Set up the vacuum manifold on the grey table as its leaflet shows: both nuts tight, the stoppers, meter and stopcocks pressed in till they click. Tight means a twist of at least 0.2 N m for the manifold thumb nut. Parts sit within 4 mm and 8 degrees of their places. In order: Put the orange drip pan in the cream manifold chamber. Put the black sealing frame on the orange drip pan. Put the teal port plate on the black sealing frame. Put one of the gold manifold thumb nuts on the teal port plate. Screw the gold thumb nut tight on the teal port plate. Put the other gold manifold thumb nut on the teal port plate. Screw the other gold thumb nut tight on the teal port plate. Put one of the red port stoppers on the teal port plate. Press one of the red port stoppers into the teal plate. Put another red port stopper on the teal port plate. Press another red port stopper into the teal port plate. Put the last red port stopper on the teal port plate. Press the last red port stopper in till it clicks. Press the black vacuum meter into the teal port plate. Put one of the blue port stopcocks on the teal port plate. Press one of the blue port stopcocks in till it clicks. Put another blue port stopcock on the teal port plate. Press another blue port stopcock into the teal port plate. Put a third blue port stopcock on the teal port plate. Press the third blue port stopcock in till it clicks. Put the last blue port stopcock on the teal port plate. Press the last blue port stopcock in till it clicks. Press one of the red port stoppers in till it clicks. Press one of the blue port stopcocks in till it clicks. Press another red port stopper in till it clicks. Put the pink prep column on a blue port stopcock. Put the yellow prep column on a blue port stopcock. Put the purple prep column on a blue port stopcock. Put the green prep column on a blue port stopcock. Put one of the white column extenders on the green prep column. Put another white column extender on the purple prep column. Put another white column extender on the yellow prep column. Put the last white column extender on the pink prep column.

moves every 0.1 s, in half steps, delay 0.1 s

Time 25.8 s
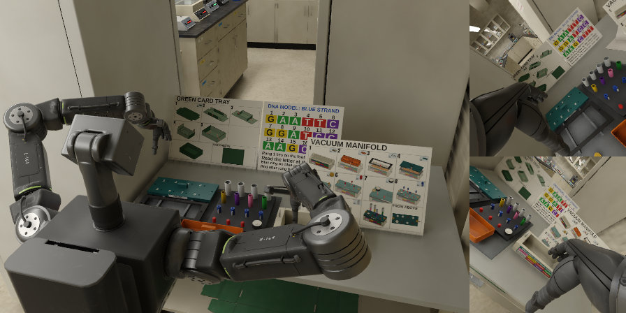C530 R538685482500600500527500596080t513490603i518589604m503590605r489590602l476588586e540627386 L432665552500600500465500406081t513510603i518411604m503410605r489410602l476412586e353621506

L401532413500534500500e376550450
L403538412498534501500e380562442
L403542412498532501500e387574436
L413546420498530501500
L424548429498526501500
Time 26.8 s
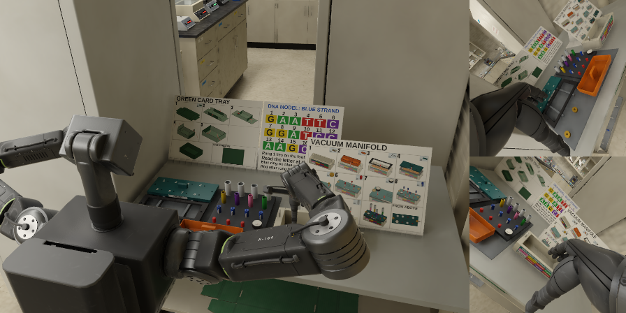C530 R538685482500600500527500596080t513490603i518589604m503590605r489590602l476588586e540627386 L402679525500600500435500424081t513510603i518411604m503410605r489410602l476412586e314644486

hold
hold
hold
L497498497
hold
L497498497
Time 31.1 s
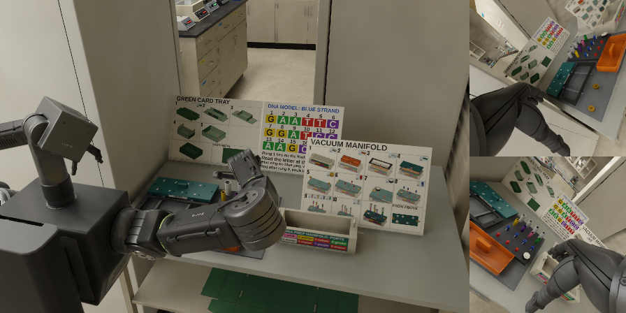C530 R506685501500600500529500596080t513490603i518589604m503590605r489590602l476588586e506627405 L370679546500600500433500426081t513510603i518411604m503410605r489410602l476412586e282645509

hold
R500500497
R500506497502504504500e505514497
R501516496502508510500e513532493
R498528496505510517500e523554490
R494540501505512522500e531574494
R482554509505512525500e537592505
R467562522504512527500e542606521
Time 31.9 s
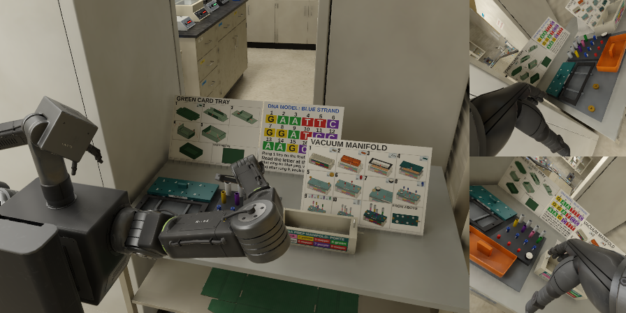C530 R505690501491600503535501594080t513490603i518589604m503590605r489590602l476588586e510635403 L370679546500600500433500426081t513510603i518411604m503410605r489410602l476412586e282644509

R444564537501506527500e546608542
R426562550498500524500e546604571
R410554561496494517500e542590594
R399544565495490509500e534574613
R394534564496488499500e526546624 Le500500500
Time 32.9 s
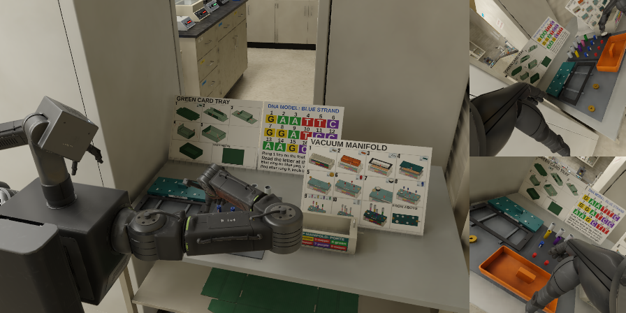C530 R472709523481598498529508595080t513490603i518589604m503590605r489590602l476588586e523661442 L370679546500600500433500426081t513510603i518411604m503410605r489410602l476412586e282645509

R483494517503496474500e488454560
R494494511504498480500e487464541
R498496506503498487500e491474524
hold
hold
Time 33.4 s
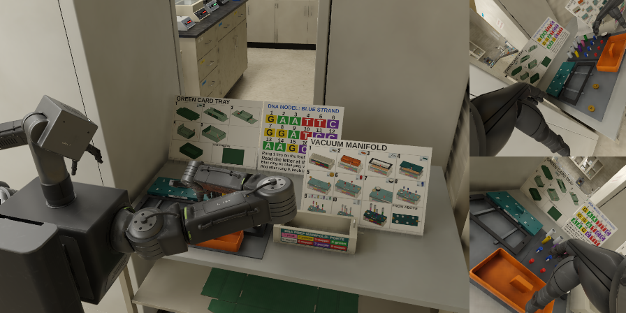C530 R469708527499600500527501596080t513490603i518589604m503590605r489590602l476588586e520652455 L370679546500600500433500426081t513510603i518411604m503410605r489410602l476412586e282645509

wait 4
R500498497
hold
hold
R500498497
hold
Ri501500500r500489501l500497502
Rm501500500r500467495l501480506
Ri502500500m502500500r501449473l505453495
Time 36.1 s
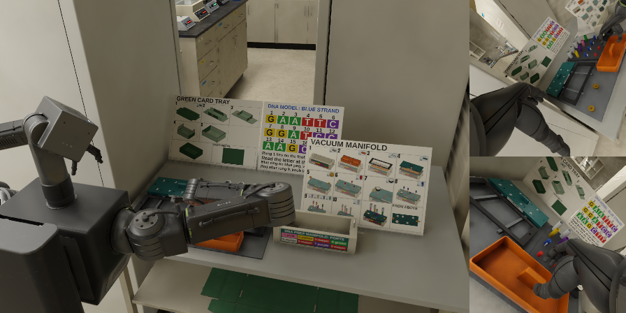C530 R469723527500600500527500596039t513513605i520564606m505565605r492534556l482533550e520658458 L370679546500600500433500426081t513510603i518411604m503410605r489410602l476412586e282645509

R500518500t500504500i500494500m500495500
R502546501
R503558500t500505500i500494500m500495500e495522516
R503550500t500505500i500494500m500495500e496516515
R500530497t500504500i500494500m500495500
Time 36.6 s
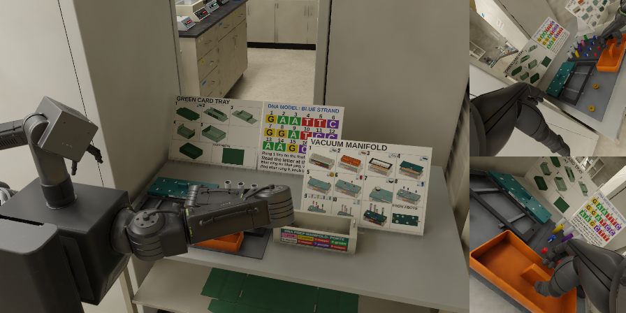C530 R469730527500600500527500596029t513517605i520558606m505559605r492534556l482533550e520661459 L370679546500600500433500426081t513510603i518411604m503410605r489410602l476412586e282645509

R500514497t500505500i500494500m500495500
Rt500505500i500494500m500495500
Rt500505500i500494500m500495500
Rt500505500i500494500m500495500
Rt500505500i500499500m500495500
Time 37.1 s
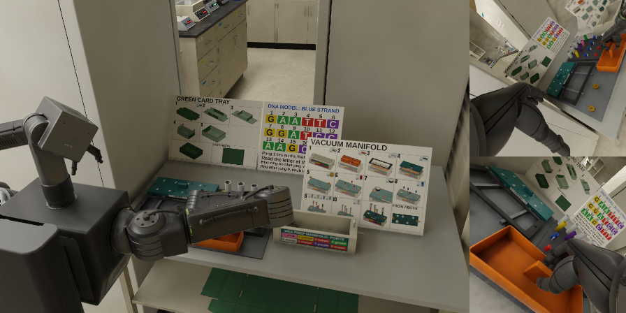C530 R469733527500600500527500596014t513524605i520549606m505552605r492534556l482533550e519662461 L370679546500600500433500426081t513510603i518411604m503410605r489410602l476412586e282645509

Rt500505500i500500499m500495500
Rt500501500m500494500
Rt500505499i500496499m500498499
Rt502521492i498488496m499491494r500500498l501500499
Rt504535482i496482492m499485490l501500498
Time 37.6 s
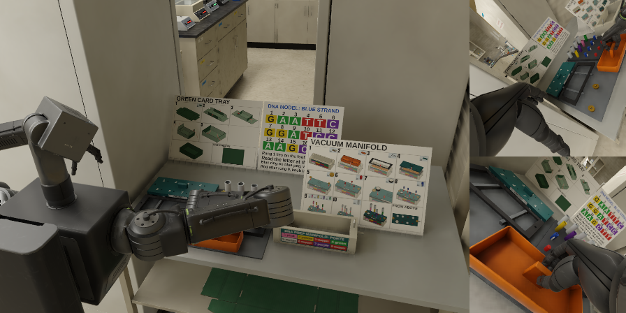C530 R469733527500600500527500596009t513526605i520547605m505547606r492534556l482533550e519662461 L370679546500600500433500426081t513510603i518411604m503410605r489410602l476412586e282645509

Rt506541476i495480490m499481488r500500497
Rt506539476l501500498
Rt506539476i494479489r500500498l500500498
Rr500500498
Rr500500498l501498500
Rl502497502
Rl502498503
Rl502498503
hold
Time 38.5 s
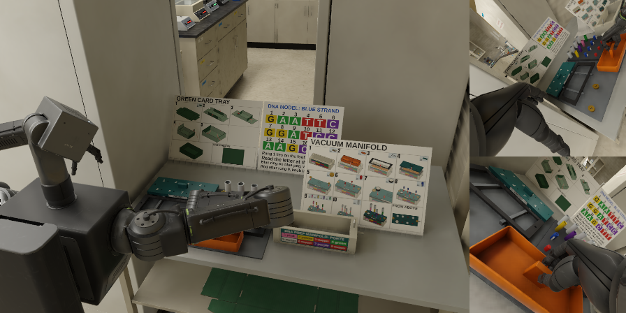C530 R469733527500600500527500596005t513528604i520546605m505547605r492534551l484530549e519662460 L370679546500600500433500426081t513510603i518411604m503410605r489410602l476412586e282645509

hold
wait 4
R500482497
R500464497
R498450499
R500444497
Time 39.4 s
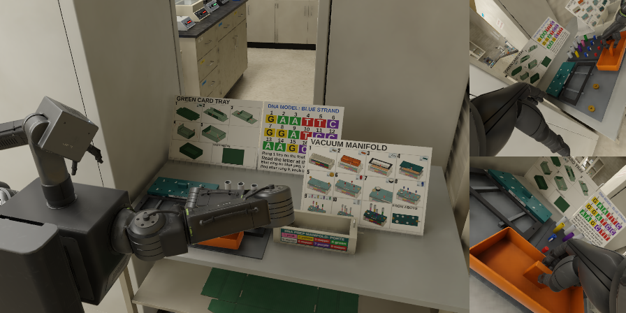C530 R470731527500600500527500596005t513529604i521547605m505547605r492534551l484529550e520661460 L370679546500600500433500426081t513510603i518411604m503410605r489410602l476412586e282645509

R511424499
R530406498
R558402498e510468436
R587412498e512480419
R609432499e508496417
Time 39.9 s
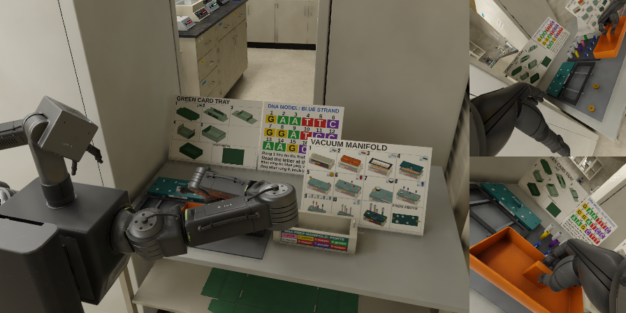C530 R476712527500600500527500596005t513529604i521547605m505547605r492534551l484529550e521655451 L370679546500600500433500426081t513510603i518411604m503410605r489410602l476412586e282645509

R622450499e506510420
R628466498
R631478498501500498500
R632486499
R632492499
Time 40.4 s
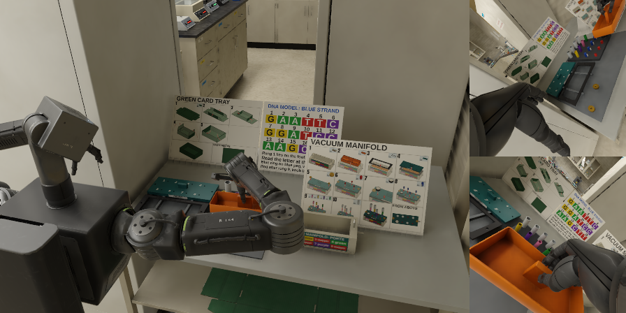C530 R504703527499600500527500596005t513529604i521547605m505547605r492534551l484529550e523657434 L371679546500600500433500426081t513510603i518411604m503410605r489410602l476412586e282645509

R635496499
R633498498
R633500498
R633502498
R632504499
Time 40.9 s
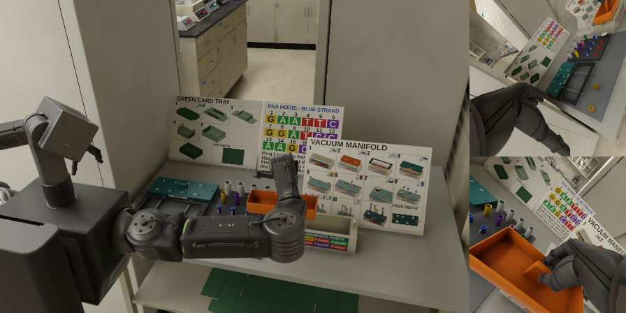C530 R534702527499600500527501596005t513529604i521547605m505547605r492534551l484529550e523659430 L371679546500600500433500426081t513510603i518411604m503410605r489410602l476412586e282645509

R629506499e500486538
R608518500
R582524500501500496500
R547522499
hold
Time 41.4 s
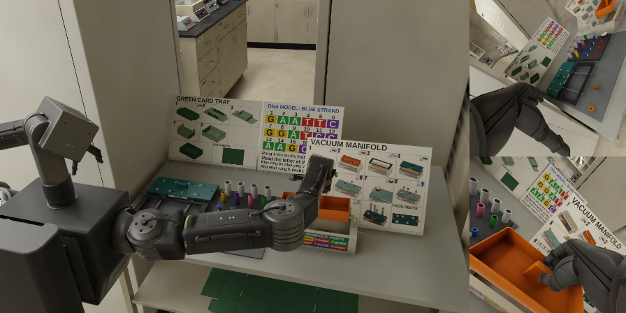C530 R559706527499600500526500596005t513529604i521547605m505547605r492534551l484529550e523657437 L371679546500600500433500426081t513510603i518411604m503410605r489410602l476412586e282645509

hold
hold
hold
hold
hold
R496498499
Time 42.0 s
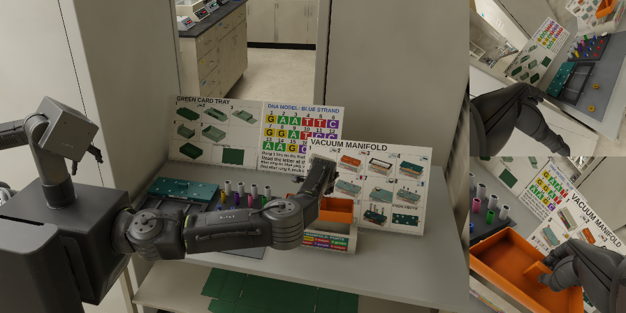C530 R561707527500600500527500596005t513529604i521547605m505547605r492534551l484529550e523658438 L371679546500600500433500426081t513510603i518411604m503410605r489410602l476412586e282645509

hold
R496496499
hold
hold
R497514497503502503500
R496532499506502505500
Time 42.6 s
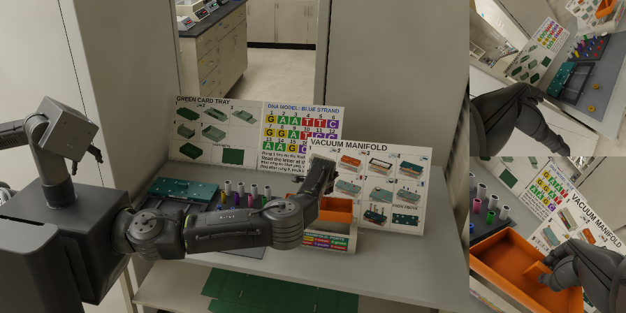C530 R560707528500600500527500596005t513529604i521547605m505547605r492534551l484529550e523658438 L371679546500600500433500426081t513510603i518411604m503410605r489410602l476412586e282645509

R497542497
R498542499504502501500
R498538499
R498536499
R497542497
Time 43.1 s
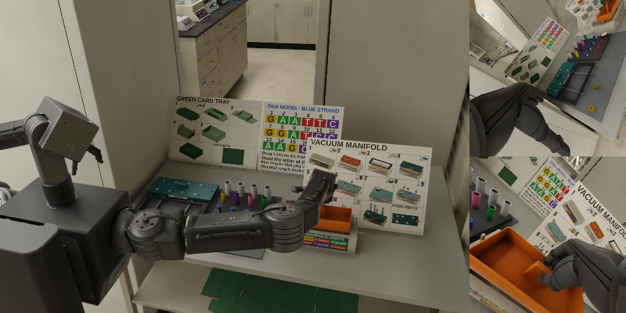C530 R560717528498600503528497596005t513529604i521547605m505547605r492534551l484529550e523660438 L371679546500600500433500426081t513510603i518411604m503410605r489410602l476412586e282645509

R498548499
R498556499
R498556499
R497548497
R497536497
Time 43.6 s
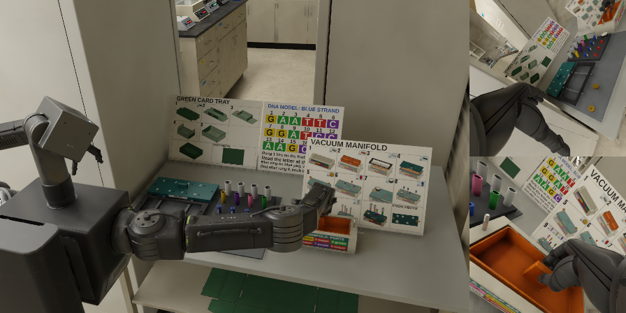C530 R560729528498600503528497596005t513529604i521547605m505547605r492534551l484529550e523663441 L371679546500600500433500426081t513510603i518411604m503410605r489410602l476412586e282645509

hold
R498506499
hold
hold
hold
R498500499t502522491i497489495m500490495l500500501
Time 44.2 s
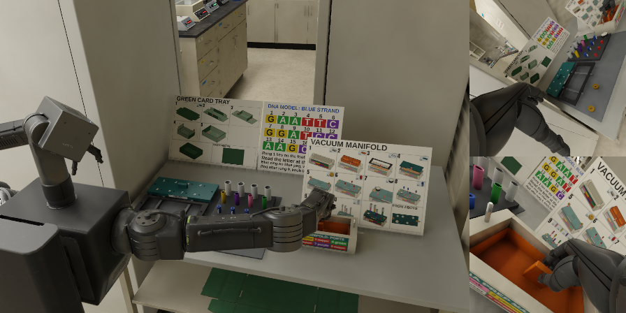C530 R560733528498600503528497596005t513529604i521547605m505547605r492534551l484529550e523664442 L371679546500600500433500426081t513510603i518411604m503410605r489410602l476412586e282645509

R498502499t500499500i500499500m500499500l500501500
R498500499i500501500m500501500l501500500
R497496497t500499500i500502500m499502500l501500500
Rt500499500i500502500m500502500
Rt500498500i500503500m500502500
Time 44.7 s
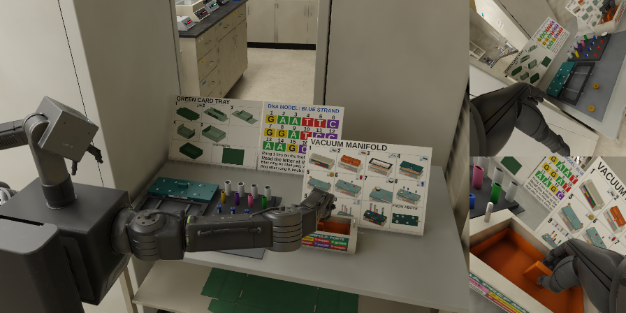C530 R560733528498600503528497596010t512526605i521549606m504549606r492534551l484529550e523664442 L371679546500600500433500426081t513510603i518411604m503410605r489410602l476412586e282645509

Rt500493499i500509499m500508499r500500502l500501500
R498494499t500491500i500512500m500512500l499502500
R498472499
R498446499i499505500m501505500r500500502l499502500e500480490 Le503500503
R498428499t500499500
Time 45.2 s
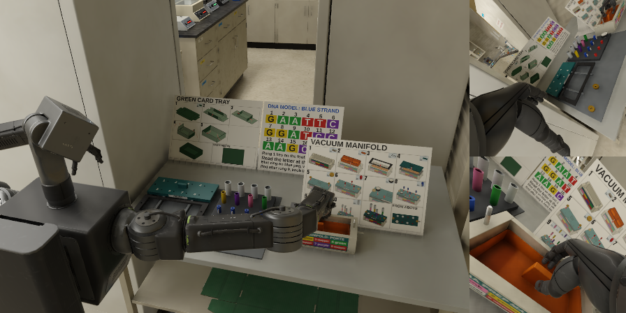C530 R560730528498600503528497596031t512517604i521561606m505561606r492534553l483531550e523664441 L371679546500600500433500426081t513510603i518411604m503410605r489410602l476412586e282645509

R496424499r500500502
R484428500l500501500
R467436506
R432456514
R400474522
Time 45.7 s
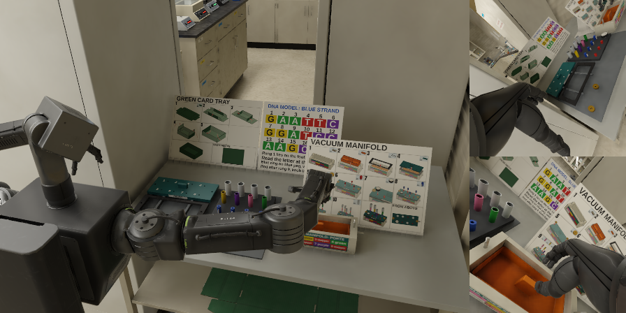C530 R557715529499600503528497596032t512517604i520562605m506561605r492534555l482532550e523660437 L371679546500600500433500426081t513510603i518411604m503410605r489410602l476412586e282645509

R377490524499498502500
R369496528499498502500
R368502527e499490517
R369506528e499484530
R369506528499500502500e498482540
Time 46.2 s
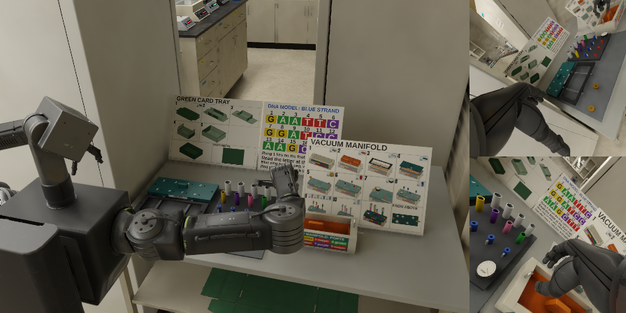C530 R530713535499600503528498596032t512517604i520562605m506561605r492534555l482533550e523659436 L371679546500600500433500426081t513510603i518411604m503410605r489410602l476412586e282645509

R370506526e498490547
R369506525e495488557
R370508526500500500500
R370508526498500499500
R370508526
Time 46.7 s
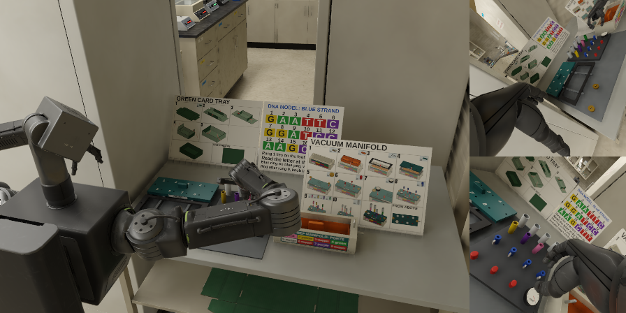C530 R501715541499600502528498596032t512517604i520562605m506561605r492534555l482533550e522656447 L371679546500600500433500426081t513510603i518411604m503410605r489410602l476412586e282645509

R370506526
R370506526499500502500e469486596
R370506526e457486604
R370508526
R370510526500498500500
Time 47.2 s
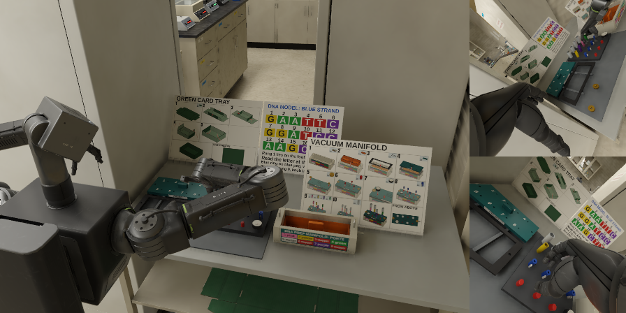C530 R472717548500600501528499596032t512517604i520562605m506561605r492534555l482533550e516653468 L370679546500600500433500426081t513510603i518411604m503410605r489410602l476412586e282645509

R372510525
R373512526e424504600
R373516526500500500500e417504595
R373522526497500500500e403502594
R380532524e398502585
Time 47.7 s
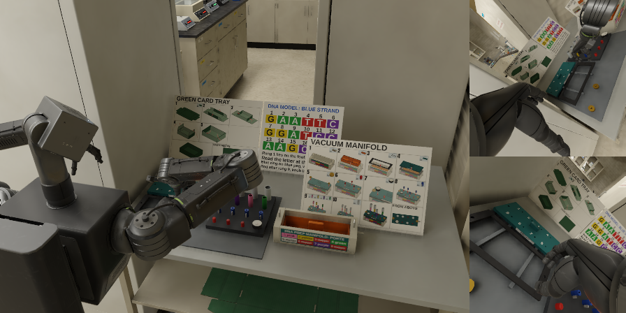C530 R443720554500600501528499596032t512517604i520562605m506561605r492534555l482533550e501653491 L370679546500600500433500426081t513510603i518411604m503410605r489410602l476412586e282645509

R405546518e414514564
R437558511e440528542
R469544503
hold
R500504497
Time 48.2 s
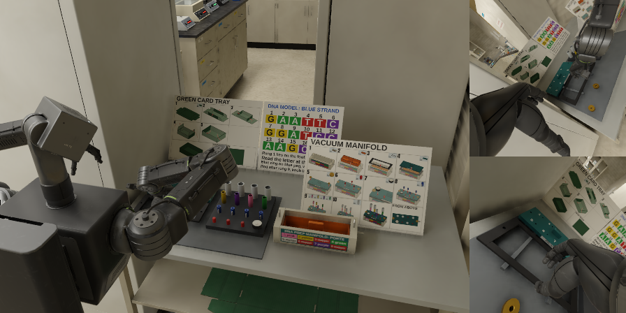C530 R426730558500600499528501596032t512517604i520562605m506561605r492534555l482533550e484657504 L370679547500600500433500426081t513510603i518411604m503410605r489410602l476412586e282645509

hold
hold
hold
hold
R504500498
R507500498
